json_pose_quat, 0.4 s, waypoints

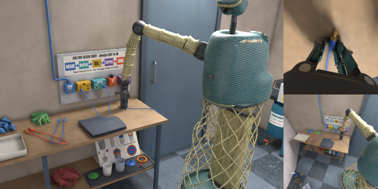R 487 -700 819, 1 -2 -100, -70 -71 0, 34. Base. Camera 1496 1191 1774, -50 -79 -36, -85 52 3
{"arm": {"position": [0.487, -0.700, 0.819], "rotation": [0.006, 0.926, -0.379, 0.009], "gripper": 0.034}, "base": [0.000, 0.000, 0.000]}

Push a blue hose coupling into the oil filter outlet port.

{"arm": {"position": [0.487, -0.701, 0.821], "gripper": 0.000}}
